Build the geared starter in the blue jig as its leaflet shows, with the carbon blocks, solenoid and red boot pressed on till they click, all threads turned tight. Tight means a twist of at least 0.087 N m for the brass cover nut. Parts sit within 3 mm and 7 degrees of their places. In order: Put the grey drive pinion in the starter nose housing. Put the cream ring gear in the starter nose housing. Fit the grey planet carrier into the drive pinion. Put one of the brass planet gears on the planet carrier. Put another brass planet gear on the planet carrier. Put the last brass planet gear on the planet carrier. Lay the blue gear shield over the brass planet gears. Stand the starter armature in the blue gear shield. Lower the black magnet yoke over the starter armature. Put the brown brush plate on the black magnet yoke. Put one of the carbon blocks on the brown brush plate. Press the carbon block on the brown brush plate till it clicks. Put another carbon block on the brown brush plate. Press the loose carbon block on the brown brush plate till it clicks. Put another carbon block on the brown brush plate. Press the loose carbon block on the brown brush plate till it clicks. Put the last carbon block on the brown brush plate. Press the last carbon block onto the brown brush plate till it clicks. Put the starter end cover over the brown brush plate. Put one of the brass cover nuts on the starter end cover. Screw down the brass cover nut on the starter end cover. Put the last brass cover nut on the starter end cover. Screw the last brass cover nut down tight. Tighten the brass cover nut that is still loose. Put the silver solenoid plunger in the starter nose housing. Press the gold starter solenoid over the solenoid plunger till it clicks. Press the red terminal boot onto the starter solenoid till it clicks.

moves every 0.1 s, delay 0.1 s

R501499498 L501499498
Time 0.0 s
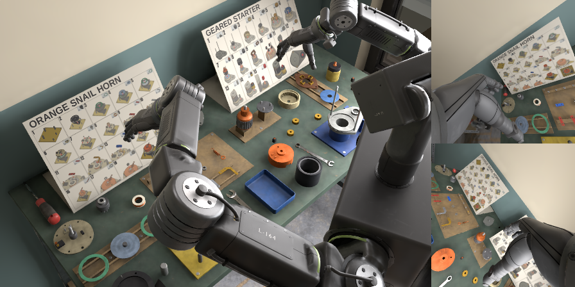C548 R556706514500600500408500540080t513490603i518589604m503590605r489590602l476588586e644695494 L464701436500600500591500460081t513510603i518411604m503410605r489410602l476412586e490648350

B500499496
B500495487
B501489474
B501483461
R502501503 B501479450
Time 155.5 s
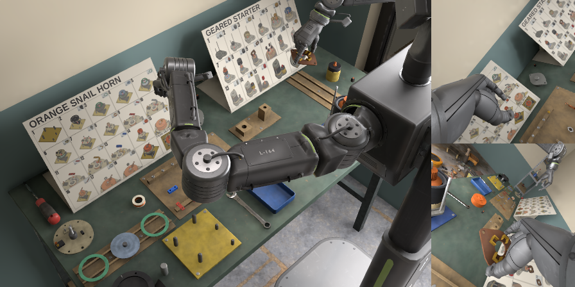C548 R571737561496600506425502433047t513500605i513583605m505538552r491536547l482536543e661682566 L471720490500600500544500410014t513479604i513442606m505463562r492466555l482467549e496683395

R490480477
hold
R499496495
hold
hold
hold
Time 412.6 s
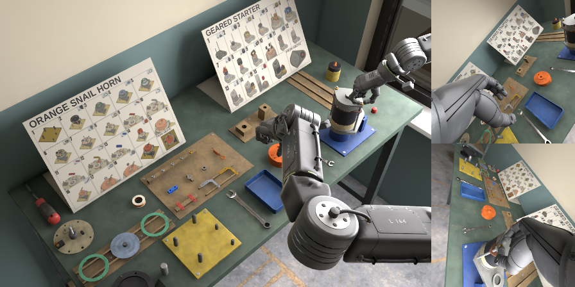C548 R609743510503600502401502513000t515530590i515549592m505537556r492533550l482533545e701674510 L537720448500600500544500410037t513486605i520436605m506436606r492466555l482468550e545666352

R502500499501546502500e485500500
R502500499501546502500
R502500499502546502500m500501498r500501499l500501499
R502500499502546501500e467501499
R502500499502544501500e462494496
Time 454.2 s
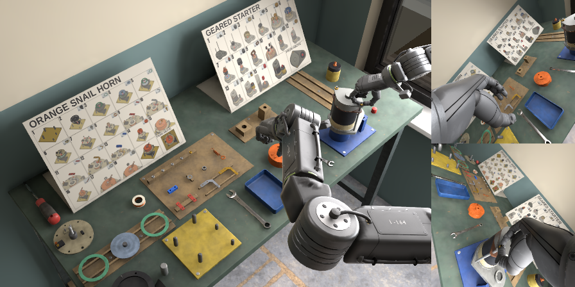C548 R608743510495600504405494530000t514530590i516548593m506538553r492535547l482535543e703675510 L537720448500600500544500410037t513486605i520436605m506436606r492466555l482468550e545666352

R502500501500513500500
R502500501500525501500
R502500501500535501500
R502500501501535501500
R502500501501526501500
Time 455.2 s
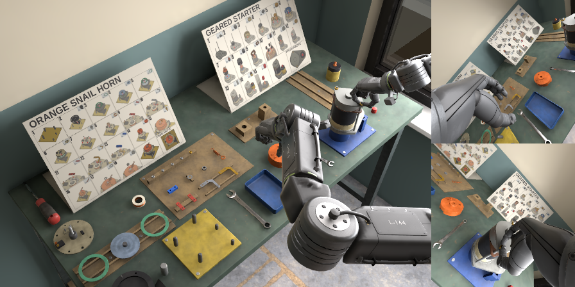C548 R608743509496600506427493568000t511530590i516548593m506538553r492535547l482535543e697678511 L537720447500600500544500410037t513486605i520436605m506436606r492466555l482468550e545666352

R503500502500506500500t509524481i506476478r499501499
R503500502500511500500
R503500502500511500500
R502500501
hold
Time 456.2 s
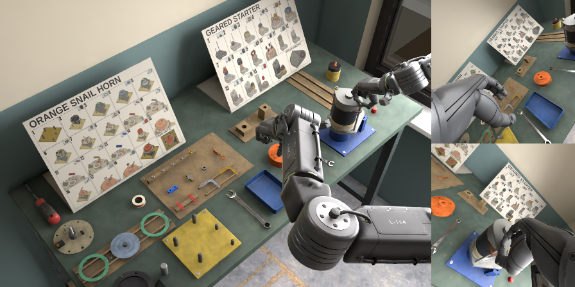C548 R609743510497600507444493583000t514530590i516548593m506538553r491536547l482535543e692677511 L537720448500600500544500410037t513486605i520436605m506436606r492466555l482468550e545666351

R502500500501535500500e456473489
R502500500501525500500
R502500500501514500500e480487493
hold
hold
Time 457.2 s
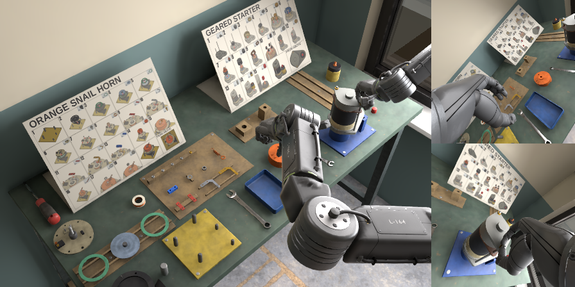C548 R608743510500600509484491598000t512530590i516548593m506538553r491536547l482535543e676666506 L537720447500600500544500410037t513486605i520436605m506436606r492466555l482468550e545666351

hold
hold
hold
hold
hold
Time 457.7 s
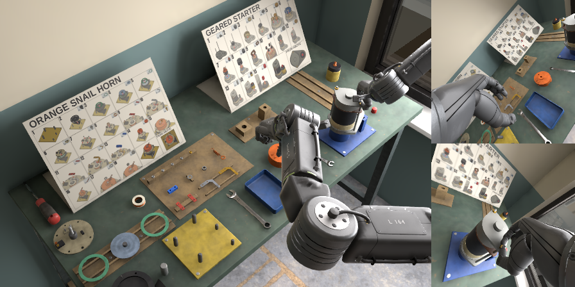C548 R608743510501600509494491599000t512530590i516548593m506538553r491536547l482535543e672664504 L537720448500600500544500410037t513486605i520436605m506436606r492466555l482468550e545666351

Rt505514492i502486491e497496498
Rt500499500i500499500e495493496
Ri500501500e496492496
R503500500500499500500t499498500i499502500e497492496
Rt499497500i499503500e498494497
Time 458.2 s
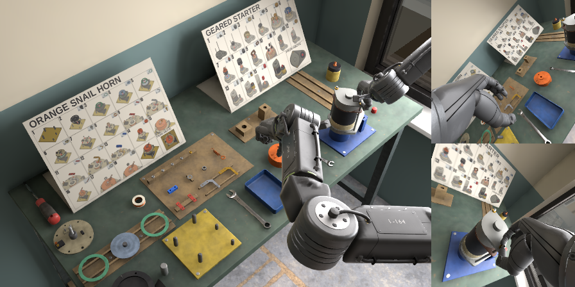C548 R609743510501600509494491599002t512529590i516549593m506538553r491536547l482535543e671662502 L537720448500600500544500410037t513486605i520436605m506436606r492466555l482468550e545666351

R502500500t500497500i500503500
Rt501495500i499507499m500499503r500499503l500500501
Rt502497500m500500505l501498503
Rt502498500i499504499r500498506l501498504
Ri499500500m499500505l500499502
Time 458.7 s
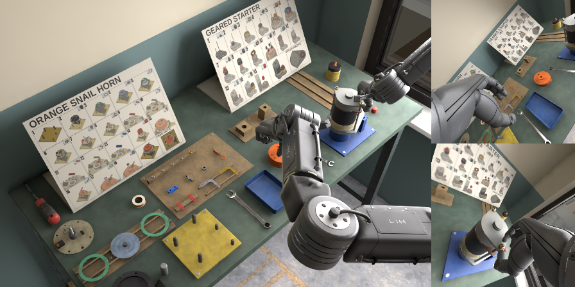C548 R609744510501600509494491599010t513524590i515556592m506537556r491535549l482534545e671661502 L537720448500600500544500410037t513486605i520436605m506436606r492466555l482468550e545666351

Rt501500500i500499500m499499504r500500503l500500501
Rm500499504r500500503l500500501
Rr500500502
Rl500500501
Rr500500501l500500501
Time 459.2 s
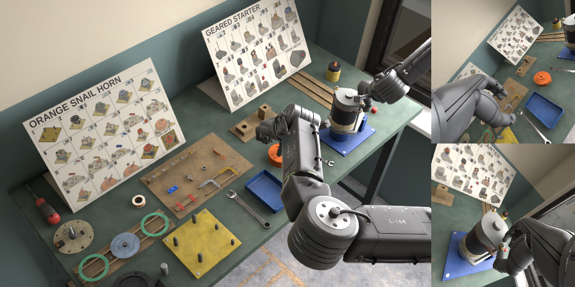C548 R609744510501600509494491599009t514524590i515555592m506537562r491534555l482533548e671661502 L537720448500600500544500410037t513486605i520436605m506436606r492466555l482468550e545666351

Rl500500501
R501500500500491500500l501500501e504495500
R501500500499472500500l501500501
R501500500498454500500l501500501e543504514
R501499499498444500500l500500501e562524522
R502499500499440500500e571541523
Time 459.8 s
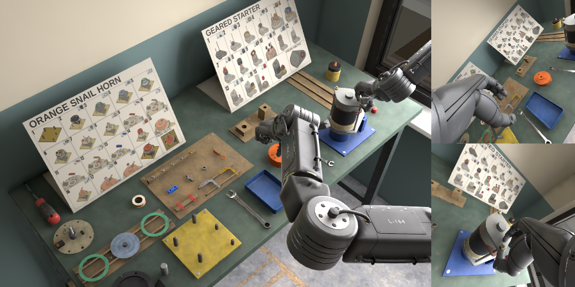C548 R608744510499600507461493592009t514524590i515555592m506537562r491534555l482533549e682661506 L536720447500600500544500410037t513486605i520436605m506436606r492466555l482468550e545666351

R502499501500439500500e565538516
R502499502500440500500t500501500i500499500e551528508
R502499501499444500500t501506498i501494497m500500499r500500499l500500499e536517503
R501499500499449501500t502512495i502488494m500500497r500500497l501500498
R499498500499465502500t502516492i503485492
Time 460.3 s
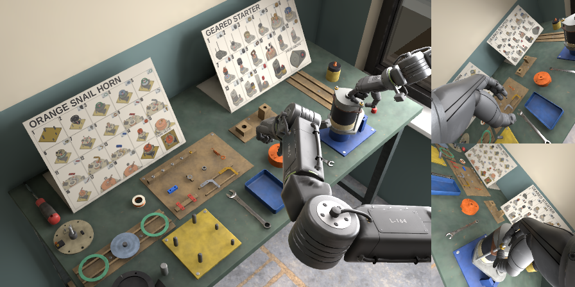C548 R609744509498600503405497530004t514527589i515552590m506537562r491534555l482533549e702672510 L537720448500600500544500410037t513486605i520436605m506436606r492466555l482468550e545666351

R499497501500481503500t501511495i502489494m500500497l501501498
Rt499495502i499504502m500500502r500500502l500500502
Rt498494503i499505502m500500502r500500502l500500501
R500499500t498493503
Rt499496501i499502501m500500502r500500501l500500501
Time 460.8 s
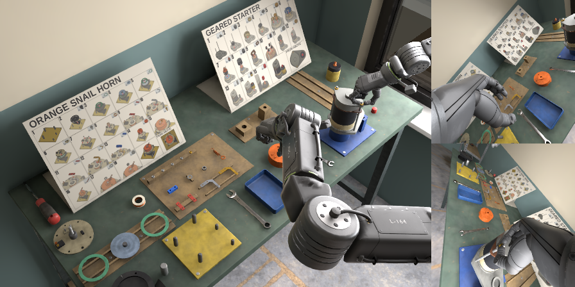C548 R609744510494600502400494506005t515527590i515553591m506537561r491534555l482533549e703672510 L537720448500600500544500410037t513486605i520436605m506436606r492466555l482468550e545666351

Rt501500500
Rt500501499i500499500
R501499498
R501499498t500501500
hold
hold
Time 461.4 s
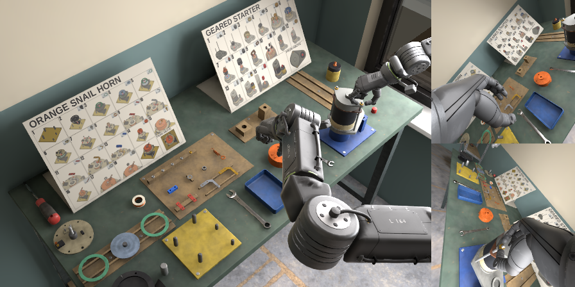C548 R608744510494600502400494506007t514526591i515553592m506536562r491534555l482533550e703672510 L537720448500600500544500410037t513486605i520436605m506436606r492466555l482468550e545666351

Rt500504500i501495500
hold
Ri501495500e501505501
Rt500503500i500495500
Ri500498500
Rt501502498i501496497m500500499
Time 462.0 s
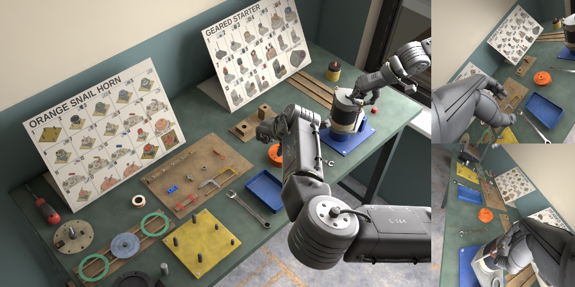C548 R608743510494600502400494506001t514529591i515548592m506536562r491534555l482533550e703672510 L537720448500600500544500410037t513486605i520436605m506436606r492466555l482468550e545666351

Ri501496497r500500499l500500499
Rt500504498i501494497m500500498r500500498
Rt500504498
Rt500505498i501493497m500500498l501500499
Rt500506497r500500499
Rt501507497i502492496l500500499
R502500499500501500500i502491496m500500499r500501499l500500499
R502500499500508500500t501508496i502491495r500501499
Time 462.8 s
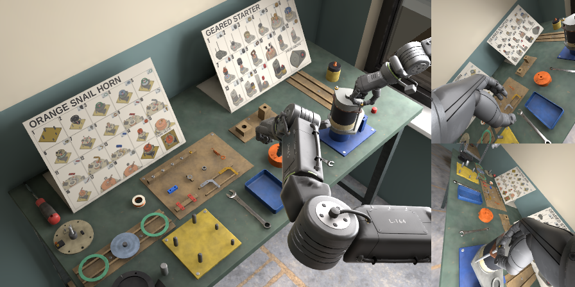C548 R608743510494600502400494507000t515529590i517547592m506537559r492534553l482533548e703673510 L537720448500600500544500410037t513486605i520436605m506436606r492466555l482468550e545666351

R502500498500515500500
R502500498500521500500t501509495i500490494m500500499r500500499l500500499
R501500499500523501500
R501499499501518501500t502510495i499488493r500500499
hold
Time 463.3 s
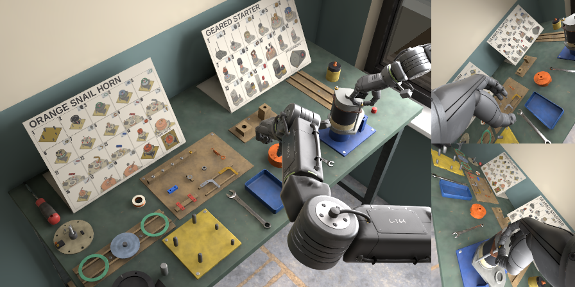C548 R609743509495600503405494532000t513530590i518547592m506537558r492534552l482533547e703675510 L537720448500600500544500410037t513486605i520436605m506436606r492466555l482468550e545666351

Rt504511494i500487491m500500499l501501499
Rt504512493i501486490r500500499
Rt505513493
Ri502485490m500500499
R502500501500505500500t505514492i502485489
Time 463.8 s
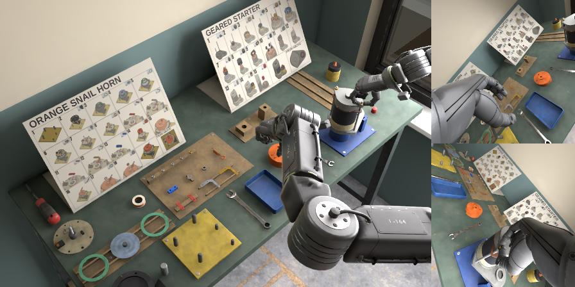C548 R608743509495600504407494535000t512530590i516548593m506537557r492534551l482534546e703675510 L537720448500600500544500410037t513486605i520436605m506436606r492466555l482468550e545666351

R502500501500515500500t506515491i503484488r500501499
R502500501500520501500
R502500501500516501500t506516490i503483487m500500499l500500499
hold
Rt507518489i504482486
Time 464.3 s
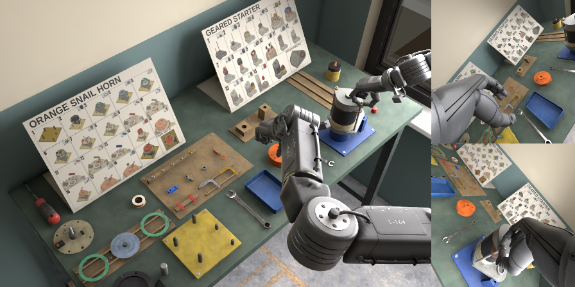C548 R608743509495600505415493552000t512529590i516547593m506537556r492535550l482534545e701677511 L536720447500600500544500410037t513486605i520436605m506436606r492466555l482468550e545666351

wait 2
Rt506516491i503484488r500500499
Rt502506497i501493496
Rt500499500i500501500r500500501
Rr500500501
Rt500498500i500502500
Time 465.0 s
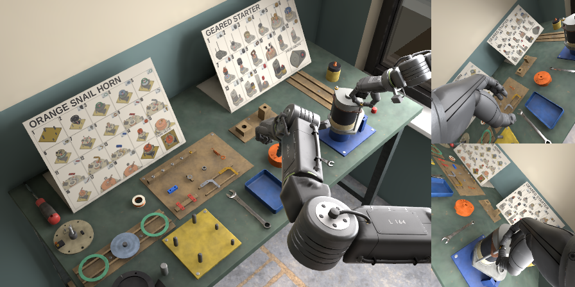C548 R608743509495600505415493552001t512529590i516548593m506537556r492535550l482534545e701677511 L537720447500600500544500410037t513486605i520436605m506436606r492466555l482468550e545666352

Rt500497500i500503500
Rt500494500i500507500m500500501l500500501
Rt501496500i499507499m500500503r500499502l500499503
Rt502498500i499504499m500500505r500499504
Rm499500505l500499503
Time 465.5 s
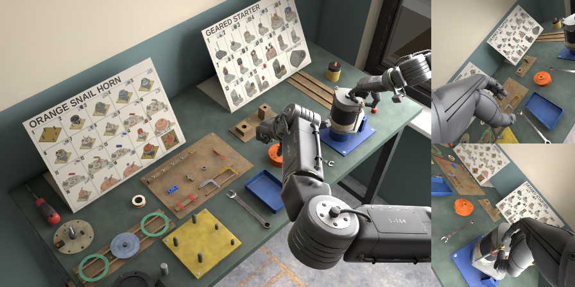C548 R609743510495600505415493553009t513524590i515556592m506536558r492534552l482533547e701677511 L537720448500600500544500410037t513486605i520436605m506436606r492466555l482468550e545666352

Ri499499500r500499502
Rr500500502
R501499499500499500500m500500501l500500502
hold
hold
hold
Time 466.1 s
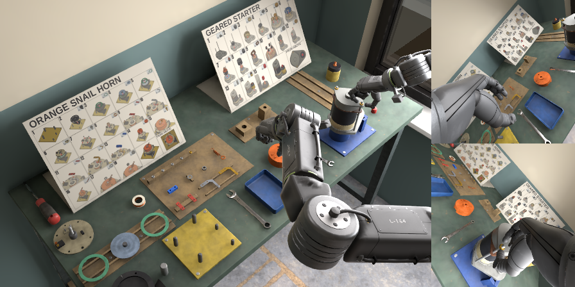C548 R609743509495600505415494552009t514524590i514555592m505536562r492534555l482533550e701677511 L537720448500600500544500410037t513486605i520436605m506436606r492466555l482468550e545666351

R500489501500498500500e501492499
R498480503500495500500e502486498
R493480508500488499500
R489488513499482498500
R486495517499478497500
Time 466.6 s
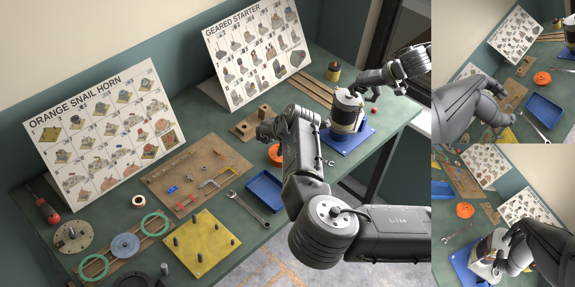C548 R607738512496600504409495541009t514524590i514555592m505536562r492534555l482533550e701672510 L537720448500600500544500410037t513486605i520436605m506436606r492466555l482468550e545666351

R485499518499476498500
R484498518500476499500
R484498518500476499500
R484498518500476498500
R484499518500476498500
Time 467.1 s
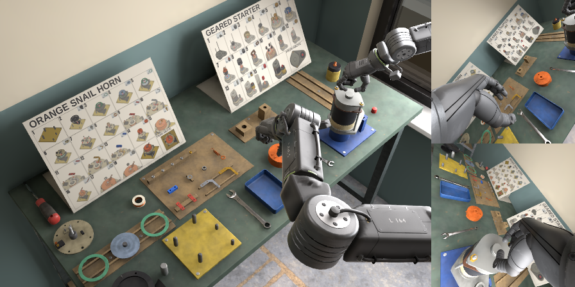C548 R600738519499600502401499511009t514524590i514555592m505536562r492534555l482533550e696672510 L537720448500600500544500410037t513486605i520436605m506436606r492466555l482468550e545666352

R484500517499475498500
R485500516499476499500
R488504513499480499500
R492508509500486500500
R496508504500492500500
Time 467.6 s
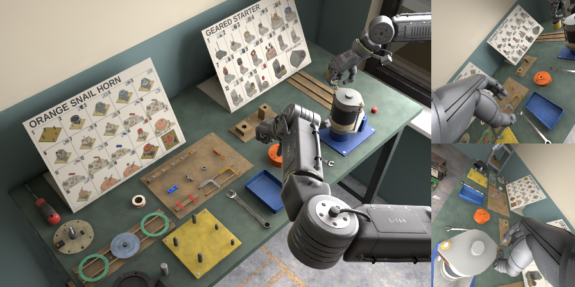C548 R593739527502600501403502477009t514524590i514555592m505536562r492534555l482533550e684683510 L537720448500600500544500410037t513486605i520436605m506436606r492466555l482468550e545666351

hold
hold
hold
hold
R501502500501500500500
R501505500501499500500t500502500i500498499
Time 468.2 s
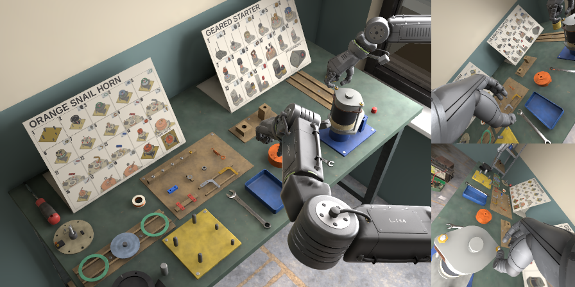C548 R593740527501600501404502473009t514524590i514555592m505536562r492534555l482533550e683684510 L537720448500600500544500410037t513486605i520436605m506436606r492466555l482468550e545666351

R502508500t501504499i501495498l501500499
R502508500t500501501i500498500l501500500
Rt501504498i501495498l500500499
Rt500499501i500501501l500500501
R501500499500499500500
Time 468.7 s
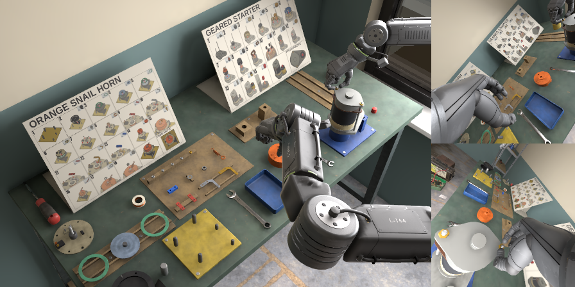C548 R593743527501600502404502473003t515528589i515551591m505536562r492534555l482533550e683686510 L537720448500600500544500410037t513486605i520436605m506436606r492466555l482468550e545666351

R501500499
hold
Rl500500499
R501499499500500503500
R501499499499500506500
R502499499498500507500
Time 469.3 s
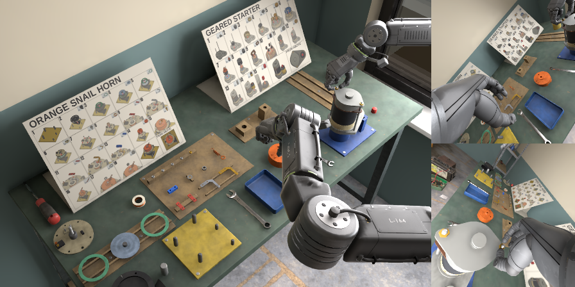C548 R593743527500600501404500472006t515526591i515553592m505536562r492534555l482533550e684687510 L537720448500600500544500410037t513486605i520436605m506436606r492466555l482468550e545666351

hold
hold
hold
hold
Rt500503500i500497500
Rt500505500i500495500
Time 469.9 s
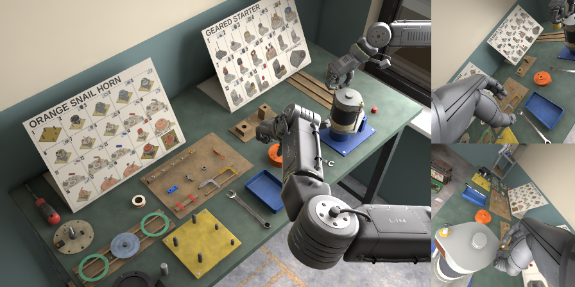C548 R593743527495600500404495472006t515526591i515553592m505536562r492534555l482533550e685688511 L537720448500600500544500410037t513486605i520436605m506436606r492466555l482468550e545666351

Ri500495500
Ri501495500
Rt500498499i500499499
Rt501508495i502490494m500500499r500500499l500500499
R501500499t503517488i504482487m500500497r500500497l500500498
Rt503518488i505482486l501500498
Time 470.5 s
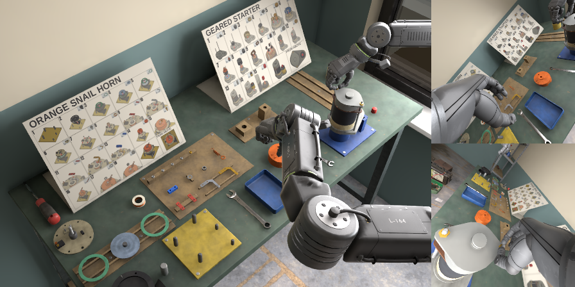C548 R593743527495600500404495472000t515530590i515548592m505536561r492534554l482533549e685688511 L537720448500600500544500410037t513486605i520436605m506436606r492466555l482468550e545666351

R501500499500503501500t503520488i505480486m500500497l501500498
R501500499500514500500t503520487i505480485m500500497r500500498l501501498e505488501 Le500500501
R502500499501528500500t503521486i505479484r500500498l500500498
R502501500501538500500i505479483m500500497r500500498l500500498
R502501499501541501500t504522485r500500498l500500498
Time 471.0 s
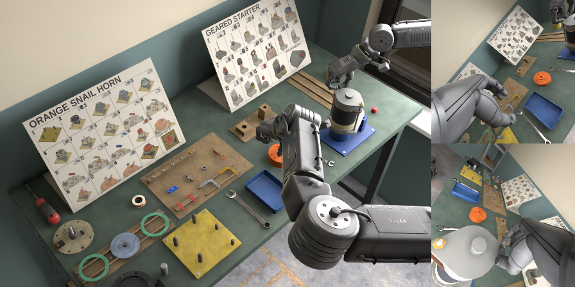C548 R593743527495600502400496491000t514530590i515548592m505536557r492534551l482533546e687684511 L537720448500600500544500410037t513486605i520436605m506436606r492466555l482468550e545666351

R502501499500540502500t504522484i505478482m500500498r500500498e497472496
R502501499500538502500e497489498
R502501499500536501500t504523483i505477481m500501498r499501498l500501499
R502501499501534501500i506477480
R502500499501524501500t505524482i506476479l500501499
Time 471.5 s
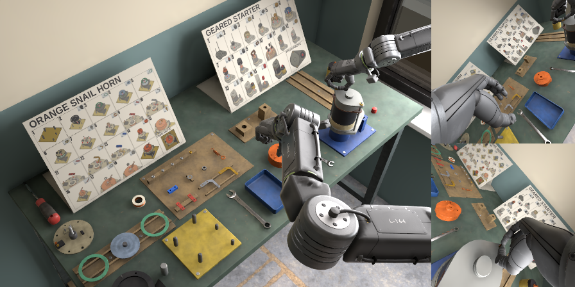C548 R593743527496600505414494550000t514530590i516548592m505537554r491535548l482534544e686674510 L537720448500600500544500410037t513486605i520436605m506436606r492466555l482468550e545666351

R502500500501513501500
hold
Rm500500499r500501499l500501499
hold
hold
R501500500500513500500
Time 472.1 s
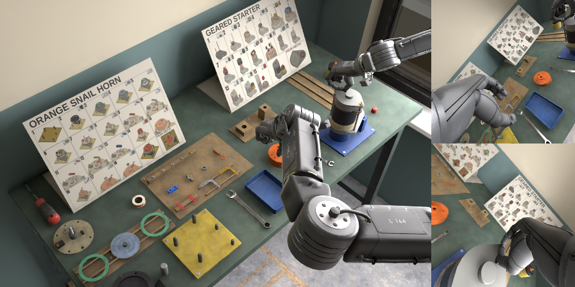C548 R593743527496600506420493560000t514530590i515548592m505537553r491536547l482535543e685675510 L537720448500600500544500410037t513486605i520436605m506436606r492466555l482468550e545666351

R501501499500526500500
R501501499501535501500
R502501499501536501500e473500494
R502500499501526501500
hold
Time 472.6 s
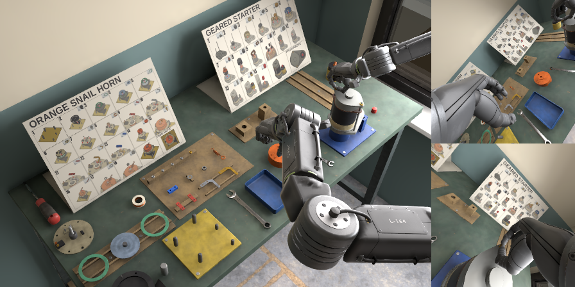C548 R593743527498600507448492585000t514530590i515548592m505537552r491536547l482535543e678675508 L537720448500600500544500410037t513486605i520436605m506436606r492466555l482468550e545666351

hold
hold
hold
hold
R502501500500512500500
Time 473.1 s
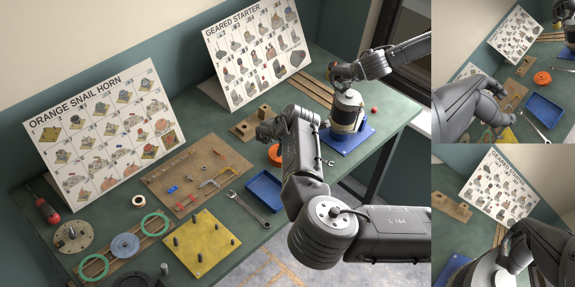C548 R593743527498600508454492589000t513530590i515548592m505537552r491536547l482535543e677675508 L537720448500600500544500410037t513486605i520436605m506436606r492466555l482468550e545666351

R502501500500523500500
R502501499500531500500e469497489
R502501499500531500500e467491486
R502501499501522500500
R502501499501512500500
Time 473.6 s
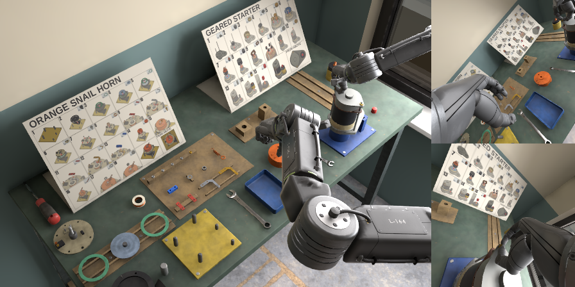C548 R593743527501600508486492599000t514530590i515548592m505537552r491536547l482535543e669674505 L537720448500600500544500410037t513486605i520436605m506436606r492466555l482468550e545666351

hold
hold
hold
hold
Rt503513492i503486491e497498498
R502501500t500499500i500499500
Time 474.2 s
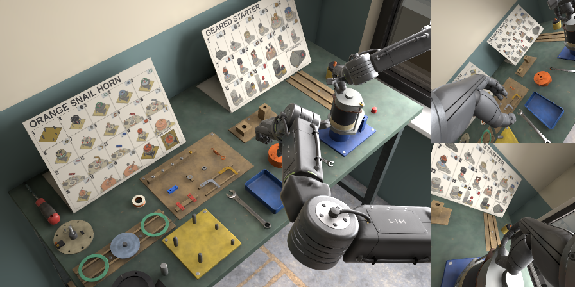C548 R593743527501600509492491599000t514530590i515548592m505537552r491536547l482535543e666672503 L537720448500600500544500410037t513486605i520436605m506436606r492466555l482468550e545666351

Ri500501500
Rt500498500i500502500e496498498
Rt500497500i500503500
Rt500496500i500503500
Rt500495500i499506499m500499504r500500502l500499503
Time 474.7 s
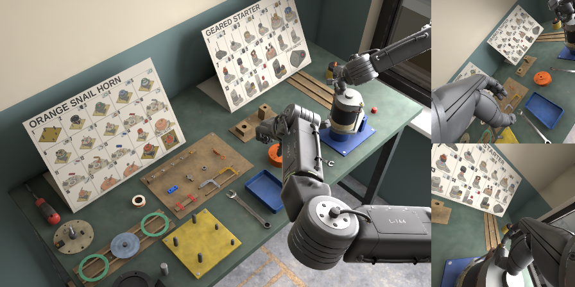C548 R593744527501600509492491599004t514528590i515551592m505537552r491536547l482535543e665671503 L537720448500600500544500410037t513486605i520436605m506436606r492466555l482468550e545666351

Rm500499506r500499503l500499502
Rt501497501i500503500m500499507r500498506l501498505
Rm500500505l500499502
R501499500499489500500i500499500m500500504r500500503
R501499500499468500500r500500503l500500501
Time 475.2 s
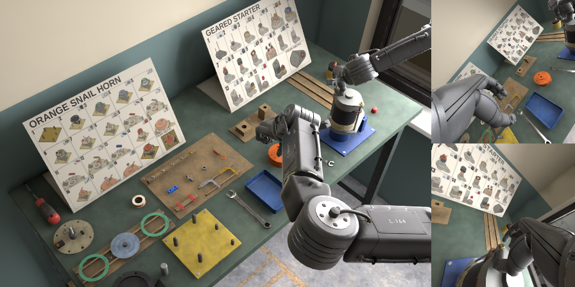C548 R593743527501600509489491599009t514524590i515555592m505536560r491534553l482533547e665671503 L537720448500600500544500410037t513486605i520436605m506436606r492466555l482468550e545666351

R502499500499449500500r500500502e541495514
R503500500499438500500
R503500500499437500500t500501499i500498499r500500501l501499502e544506513
R503500500499440499500t498506498i501493497m500500499r500500499l501500501e539516512
R504500500499446500500t498510495i502487494m500500497r500500497l500500499
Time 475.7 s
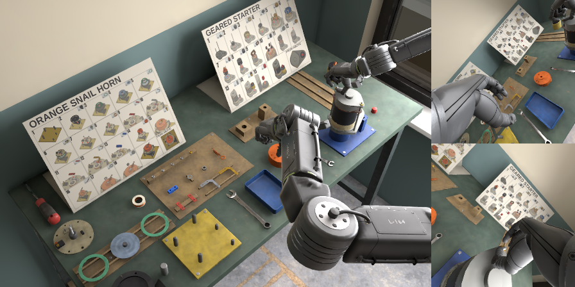C548 R592744527498600506426494567004t517528589i515554591m505536562r492534555l482533549e679670508 L536720447500600500544500410037t513486605i520436605m506436606r492466555l482468550e545666351

R504498501500463502500t500512495i503486493r500500497l500500498
R502498502500480503500t498496502i499504502m500500502r500500502l500500501
Rt497494503i499505503m500500502r500500502
Rt495492503i498506503m500501503
Rt497495501i499503501r500500501l500500501
